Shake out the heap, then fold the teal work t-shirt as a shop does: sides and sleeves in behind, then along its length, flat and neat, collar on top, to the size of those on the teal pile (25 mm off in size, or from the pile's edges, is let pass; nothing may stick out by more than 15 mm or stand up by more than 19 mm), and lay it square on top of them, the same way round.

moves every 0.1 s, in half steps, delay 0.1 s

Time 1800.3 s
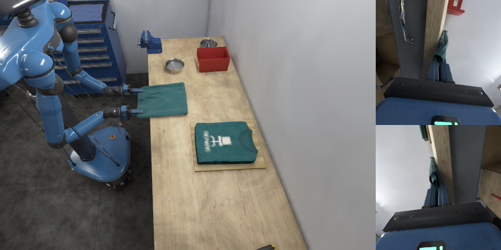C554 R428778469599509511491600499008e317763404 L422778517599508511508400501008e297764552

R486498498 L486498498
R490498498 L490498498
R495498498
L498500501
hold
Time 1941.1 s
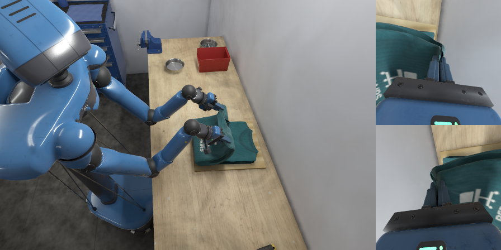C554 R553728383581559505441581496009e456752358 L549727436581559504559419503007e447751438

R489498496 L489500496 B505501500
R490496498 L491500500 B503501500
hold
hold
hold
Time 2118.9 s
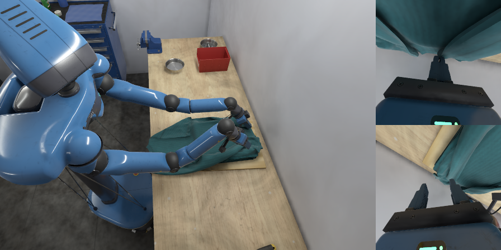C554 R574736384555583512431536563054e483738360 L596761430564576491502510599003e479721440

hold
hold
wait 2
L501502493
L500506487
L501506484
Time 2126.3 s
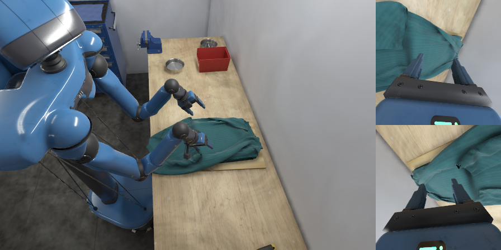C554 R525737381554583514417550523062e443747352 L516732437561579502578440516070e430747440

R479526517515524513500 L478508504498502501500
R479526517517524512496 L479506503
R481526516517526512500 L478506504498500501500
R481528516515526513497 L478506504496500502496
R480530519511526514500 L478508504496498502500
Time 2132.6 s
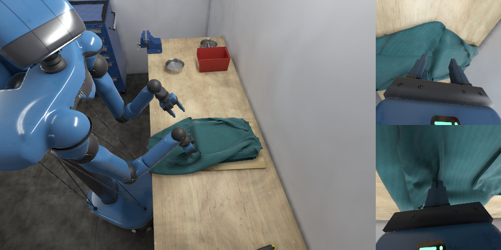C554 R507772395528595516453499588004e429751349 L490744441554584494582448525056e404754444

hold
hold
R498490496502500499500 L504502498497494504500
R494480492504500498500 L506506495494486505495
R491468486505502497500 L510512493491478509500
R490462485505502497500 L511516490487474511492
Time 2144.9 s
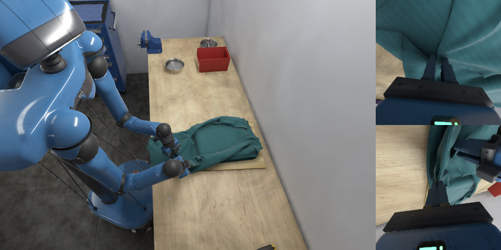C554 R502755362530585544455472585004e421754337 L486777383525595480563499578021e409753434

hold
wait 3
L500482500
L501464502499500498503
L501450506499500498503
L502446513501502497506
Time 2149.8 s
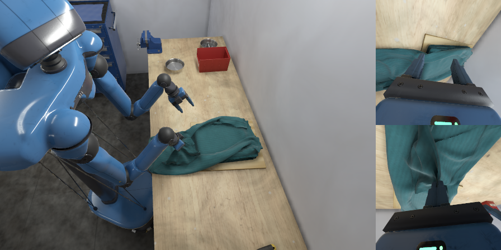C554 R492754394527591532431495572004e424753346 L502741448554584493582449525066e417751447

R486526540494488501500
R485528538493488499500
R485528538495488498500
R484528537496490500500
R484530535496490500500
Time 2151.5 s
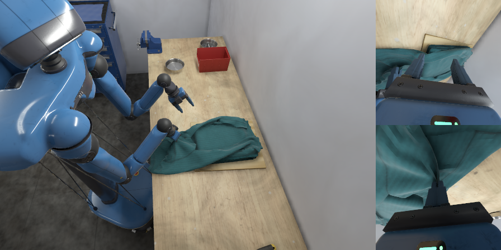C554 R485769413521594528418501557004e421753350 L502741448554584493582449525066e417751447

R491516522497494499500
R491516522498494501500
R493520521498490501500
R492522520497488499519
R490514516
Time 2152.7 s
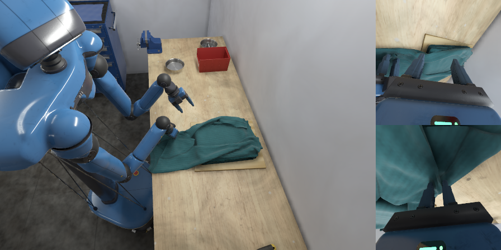C554 R481775421518594527413503549023e421753351 L502741448554584493582449525066e417751447

hold
R499480498 L500498500
R499460498500500500503
R505446496499500498500 L502496499502500499500
R510444488499498494508 L506494499
R520448472499496489500 L509494496502500499500
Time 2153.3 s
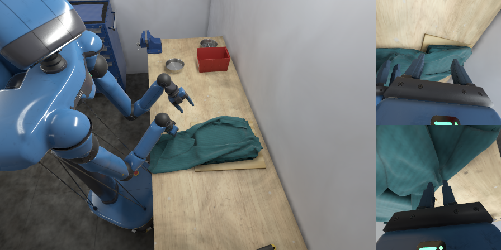C554 R482766420520594527413504549029e423752353 L502740448554584494582449525066e418751447

R533454457498496487505 L510496493502500499500
R544460443497496486500 L511496490502500499500
R551464435497496486505 L513494489504500498500
R555468431499498485500 L514494489
R554468433498496483506 L514496487502502499500
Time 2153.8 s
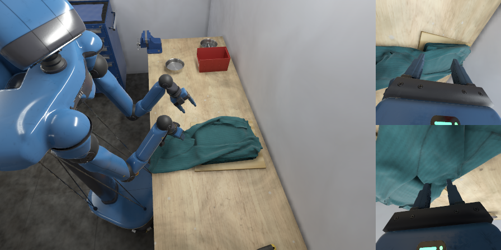C554 R492755406530591527412516545041e426752352 L505739446555583496582447524066e420750446

R550468438492490484500 L512496488504502498500
R547466441485486483505 L512496488504502498500
R546466444482484482500 L512494488504502498500
R546468444480480481506 L512494488
R546470444477478480500 L513494485504502498500
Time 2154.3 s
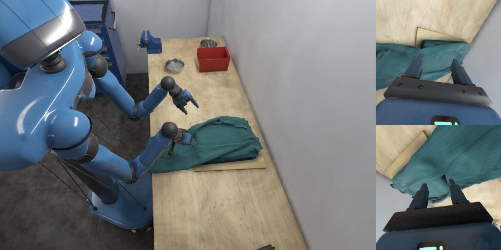C554 R506746389542588522411534531057e431751350 L509738442556583497581446521066e423749444

R545470447478480482505 L513496485504502498500
R546470449480480481500 L513496485504502498500
R544472449480480481503 L510496484504502498500
R537476457483484484500 L509496487
R525482470488490488500 L506496490501500497500
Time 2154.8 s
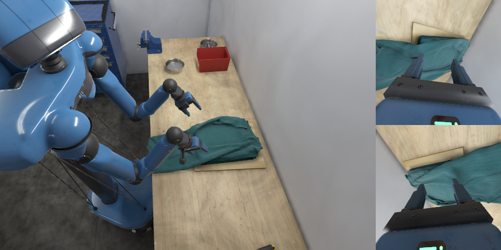C554 R519738374553583514416553505066e437749348 L512737438557582499581444517066e426748442

R513492485493494495500
hold
hold
hold
hold
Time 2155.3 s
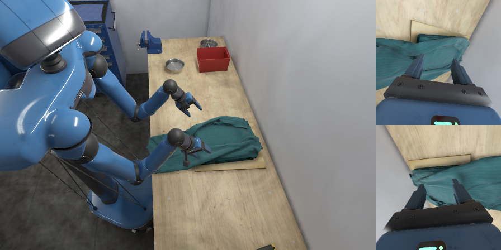C554 R521736372556582513417556499066e439749347 L513736437558581499580443517066e426748442

R508500503503506501500 L509500500498494501497
R518502505508514503496 L518502500494488501495
R527506509512520505500 L529506499488480503500
R532508511514526506493 L535508499484474503500
R535508512516528506500 L538508499484472503500
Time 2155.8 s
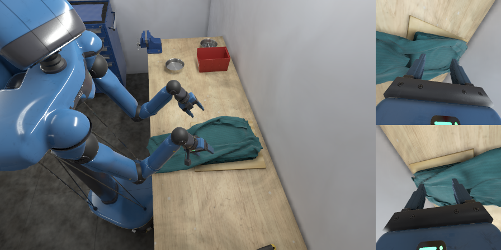C554 R526737373555583512416553513066e441748348 L518737437557582501579446530061e429747441

R535508512516528506493 L536508500484472503495
R530508512514528506500 L535508499484474503500
R528508513516528506497 L533508499484474503497
R528508513516528506500 L533508499484472503500
R528510511514526506500 L531510500484472503500
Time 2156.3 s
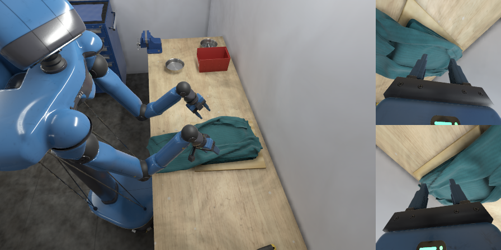C554 R535740376553584510421544543053e447745351 L528740437553585502569456558053e436744441

R526510512516526506500 L530512499483472502500
R524510513516528506496 L529510499483472502496
R522510514516528506500 L529510499483472502500
R522508514515526504500 L529512499485472501500
R522510514515526504500 L526514498485472501500
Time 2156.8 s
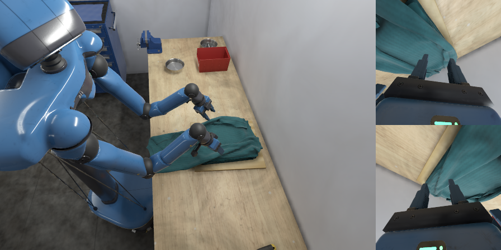C554 R542743380550586509434532568049e452742353 L536743437551586502550468580049e442740440

R520512515516526506496 L526514498485472501496
R520512515516526506500 L526514498485472501500
R519512515515528504500 L526514498485472501500
R517512516515528504500 L524516499483472502500
R517510516515526504497 L524514499483472502497
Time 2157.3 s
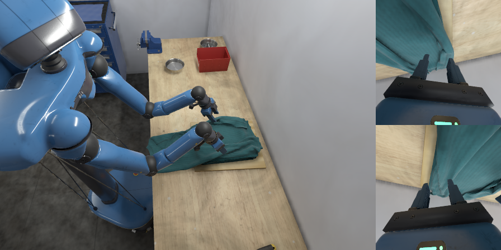C554 R548747385548587509455516588045e456739356 L544748437548587503524484596045e447737440

R516512514516526506500 L522516500485472501500
R516514514516526506500 L522518500485472501500
R514514515515526504500 L521518498485472501500
R512512516513526505497 L520518499485474501497
R509510514511522504500 L513514500487478500500
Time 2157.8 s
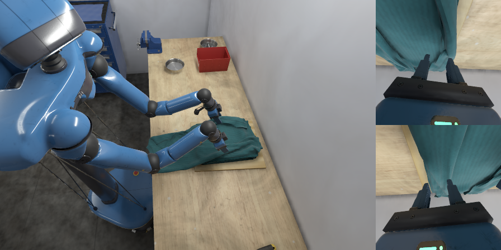C554 R552750388547588510476502597039e459737357 L550753436547588503500497600039e450734440

R506506508510514502500 L509508500491484500500
R502504504505508502500 L504504498496492500500
R500500500
L500500500
hold
hold
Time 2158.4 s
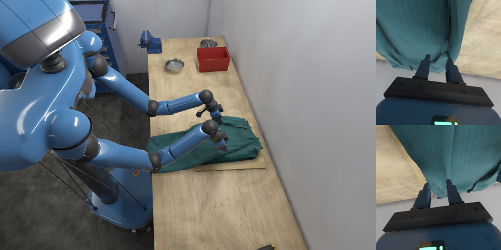C554 R553752390546588510486496599039e460736358 L552755436546589502490503599039e451733440

L495500503498498501500
L488504508499496503495
L484508512498492505500
L482512513497490508492
L484516512495488509500
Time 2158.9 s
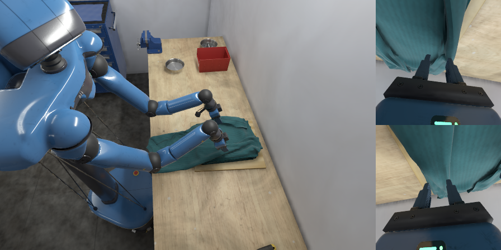C554 R553752390546588510486497599039e460736358 L549756438544590503486504599034e450734441

L486520511495486509500
L488524508497490508500
L493524504500494504500
L498520501
L499514498
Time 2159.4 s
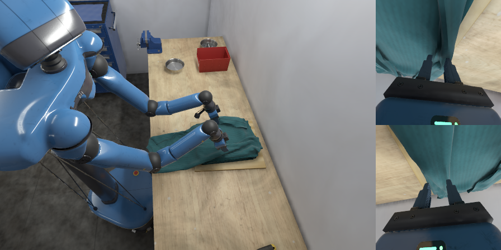C554 R553752390546588510486497599039e460736358 L547762441538592504477505597031e449735442

L497508499
hold
hold
hold
L500494500498500501494
L501490502498500501487
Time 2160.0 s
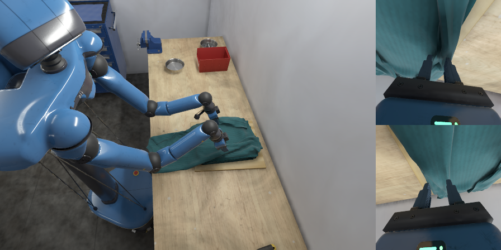C554 R553752390546588510486497599039e460736358 L546763440538593504477505597031e449735441

L500492504500500500500
L498498505
L496500506
L498500505500500500492
L499502503
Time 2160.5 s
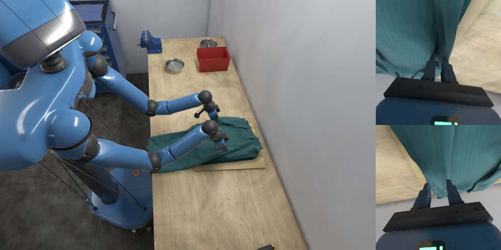C554 R553752390546588510486497599039e460736358 L546762442538593504477505597011e449735442

L498502501500500500497
L498502501
L500500500500500500505
L500500500500500500495
hold
hold
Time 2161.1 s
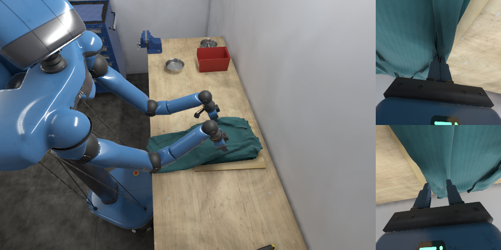C554 R553752390546588510486497599039e460736358 L546763442538593504477505597005e449735442

hold
hold
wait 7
L499492494
L501486488
L501484488
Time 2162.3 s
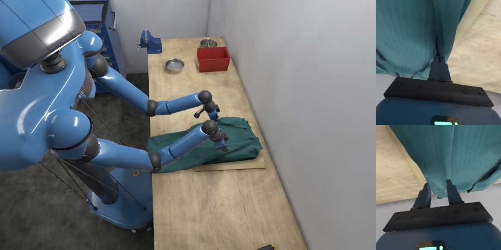C554 R553752390546588510486497599039e460736358 L546762441538593504477505597002e449735442

L501484488
hold
hold
L500498500
hold
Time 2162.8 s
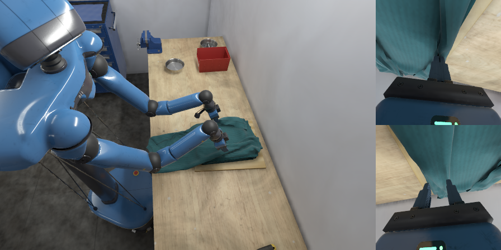C554 R553752390546588510486497599039e460736358 L546759439538593504477505597002e450734441

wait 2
L500496496
L500494491501500502500
L502492486
L505494482
L504502480
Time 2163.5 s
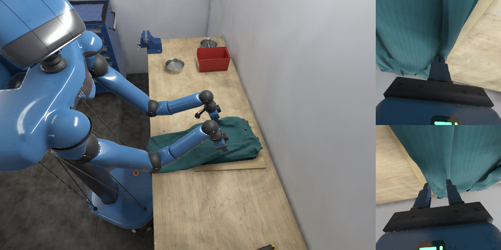C554 R553752390546588510486497599039e460736358 L547758438537593504477505597002e451733440

L503508479
L502512481
L500512487
L500512491
L499510494
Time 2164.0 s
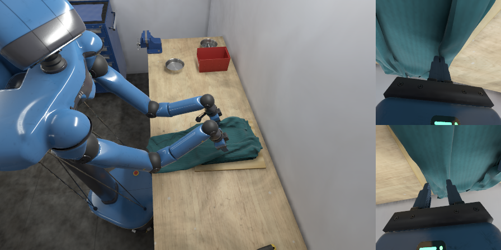C554 R553752390546588510486497599039e460736358 L548760433537593504477505597002e451733438

L499506498
L500502500
hold
hold
L499504498
L499506498501500497515
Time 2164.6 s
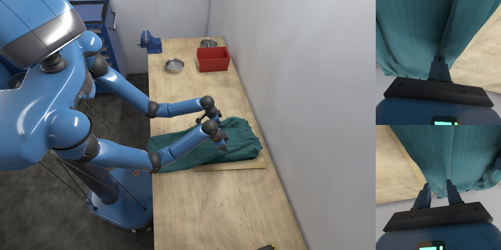C554 R553752390546588510486497599039e460736358 L548762432537593504477505597002e451733438

L499504498
L500500500500500500500
L500500500
hold
hold
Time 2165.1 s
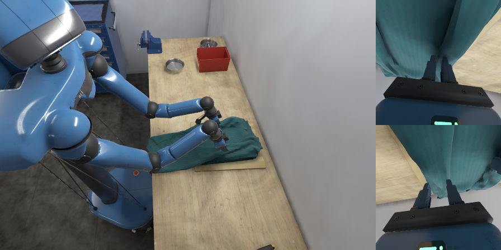C554 R553752390546588510486497599039e460736358 L548763432537593504477505597017e450734438

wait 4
L501490502
L501480502
L504476505499502498500
L508478507501506497500
L517482512505512496500
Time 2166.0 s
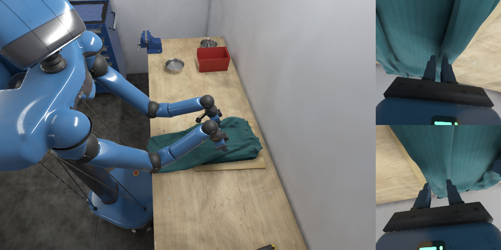C554 R553752390546588510486497599039e460736358 L548760432538592504477505597017e451733438

L525486515506518495497
L531492514507522492500
L532498511507520492500
L529510508505516493500
L525520506505512491500
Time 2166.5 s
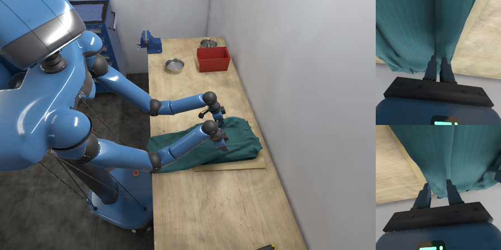C554 R553752390546588510486497599039e460736358 L555757435543590502493500600014e454730440

L524524504505508491500
L525520501503506492500
L530512501502506490500
L533508499502508490500
L535504499502508490500
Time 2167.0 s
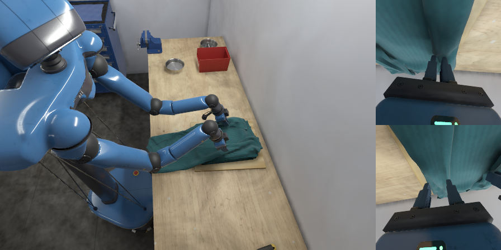C554 R553752390546588510486497599039e460736358 L563762436550586501502497600014e455729440

L537500498500506491500
L537496498499504489500
L535496499499504489500
L536496496499504489500
L536496496501504488500
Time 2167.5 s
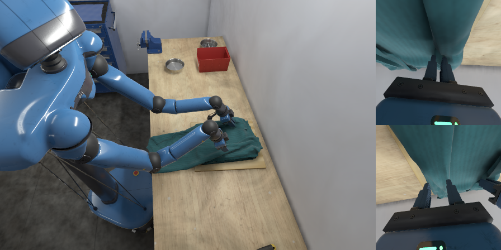C554 R553752390546588510486497599039e460736358 L573763436558581499507496600014e460725441

L538496495501504488500
L540494496499502489500
L534492497499502489500
L523490498499502489503
L513486498499500494500
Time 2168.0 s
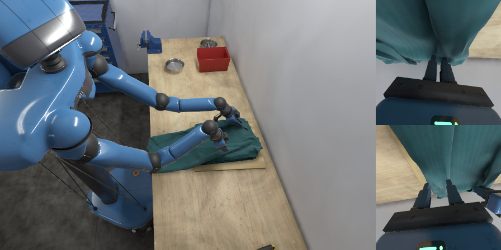C554 R553752390546588510486497599039e460736358 L584761435567575497510495599014e465719441

L503478501499498498504
L498468501
L497462504501498502500
L498466505
L498474505
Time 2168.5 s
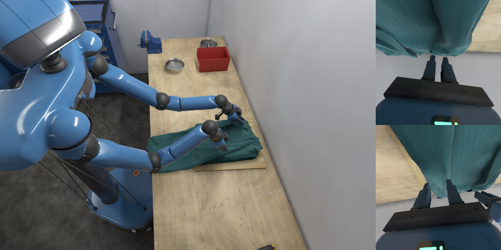C554 R553752390546588510486497599039e460736358 L585754435567574498509495600018e466718441

L499486503
L500494500
hold
hold
R498498496497494499500 L487496502504504503504
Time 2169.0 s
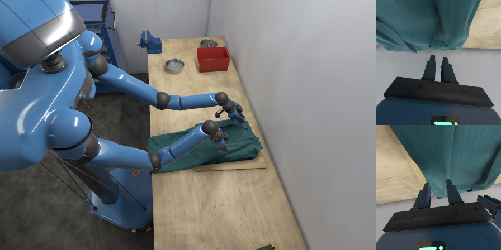C554 R553752390546588510486497599039e460736358 L585751436567574498508495600018e466718441

R496496491492486497500 L471494505507508505509
R490496485489478496500 L456494506512510505500
R489496481487474495503 L444492505515514508514
R486496480483472497500 L439492503516516510500
R485496483483470497504 L441496502516516510503
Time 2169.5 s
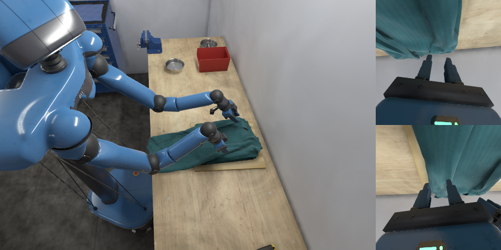C554 R551751387547588510469506595039e458737356 L574749437563578499519486597033e461724441

R485498483483470497500 L442500499518520509500
R484500481484470499500 L441502498518524509504
R482500482484472499500 L440502496516524510500
R480498483484472499500 L440502496517524512503
R480498481484472499500 L440502496519524511500
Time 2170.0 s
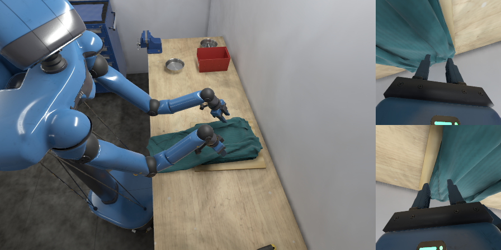C554 R547751382546588509444521580043e456740354 L558749436556583500539474588043e453732441

R478500482483470497503 L437502495518524509503
R477500485485470496500 L439504494516524510500
R477498485486472498500 L442504495516524510500
R480500487487478500500 L451504495513520509500
R487500491491484500500 L465504497510514506500
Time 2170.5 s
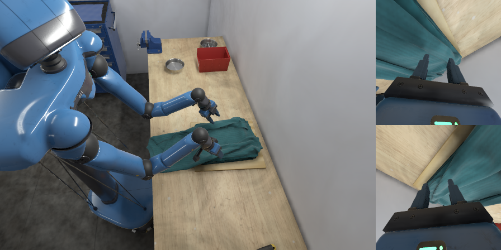C554 R541751377545589508425533558046e451743352 L542750435549587502560465572046e445738440

R493500495496492500500 L481502498506508504500
hold
hold
hold
R500498500
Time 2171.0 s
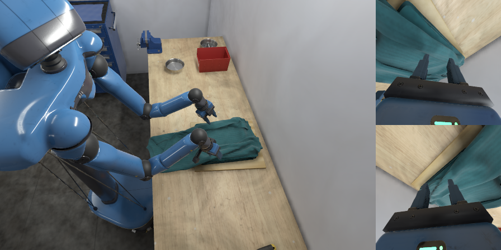C554 R540751376545589508422535553046e450743351 L538750435547588503564464568046e442740440

R500492500e500492500 L500492500e500492500
R498480501e498480501 L500478500e500478500
R498466501e498466501 L500466500e500466500
R499454498e503458501 L498454501e503458501
R499444498e505454502 L498446501e506454499
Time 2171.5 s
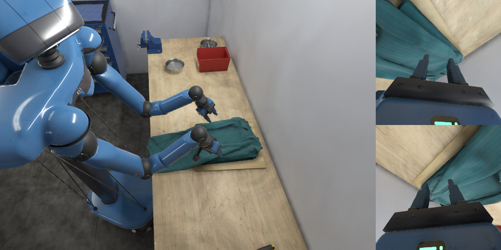C554 R540745376545589508422535553046e450739351 L538745435547588503564464568046e443735440

R500450500e503456501 L500450500e504456500
R500458500e500460500 L500458500e500458500
R500458500e500460500 L500458500e500460500
R500458500e500460500 L500458500e500460500
R500460500e498460501 L500460500e500460500
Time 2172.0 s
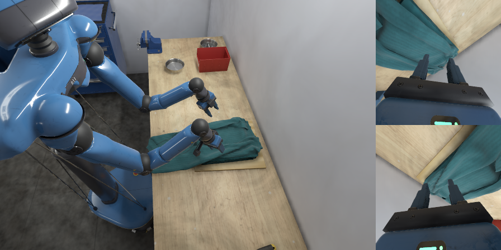C554 R540732376545589508422535553046e451727351 L538732435547588503564464568046e443724440

R498460501e498460501 L500460500e500460500
R498462501e498460501 L500460500e500460500
R500460500e498460501 L500460500e500460500
R500462500e497460499 L499462498e498460501
R500470500e495462498 L497472499e494462501
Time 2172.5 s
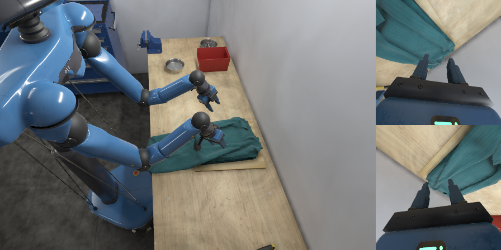C554 R540721376545589508422535553046e451716351 L538721435547588503564464568046e443712440

R500484500e495478498 L498484501e494478501
hold
L500500500
R500498500
hold
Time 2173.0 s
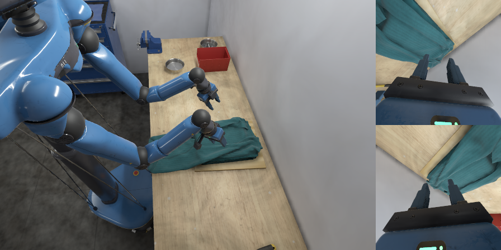C554 R540718376545589508422535553046e450711351 L538718435547588503564464568046e442707440

hold
R490502498498496501500 L488502499501502502500
R476506496496492500500 L471506496504508503500
R456514492494486501500 L450514493506514504500
R440520491491480504500 L431520491507520505500
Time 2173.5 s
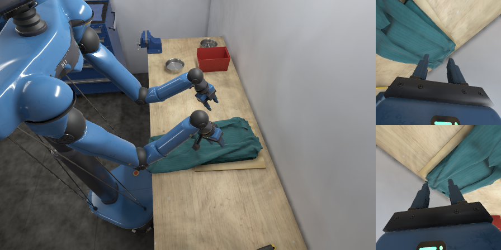C554 R536719375544589508420536548046e448712351 L534719434546589502567464564046e441708440

R432522489489476505500 L421524489510524506500
R430524489488476503500 L421526488511524508500
R430528489488476503500 L421528489509524509500
R430530489489476505500 L422528491509524509500
R430530489490478507500 L424530490508524507500
